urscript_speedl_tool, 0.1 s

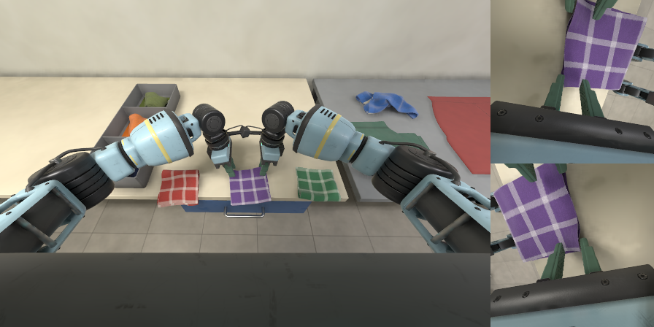R 61 522 359, -14 98 -15, -1 15 99, 27. L -47 518 350, 25 96 -13, 2 -14 -99, 26. Base. Head 0 54. Camera 1351, 0 81 59, 100 0 0

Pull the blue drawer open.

speedl(in_tool([-0.006, 0.005, 0.002, 0.00, 0.00, 0.00]), a=5) # right
rq_move(193) # right
speedl(in_tool([0.000, 0.000, 0.000, 0.00, 0.00, 0.00]), a=5) # left
rq_move(194) # left
set_base([0.000, 0.000, 0.00])
set_head([0.00, 0.00])
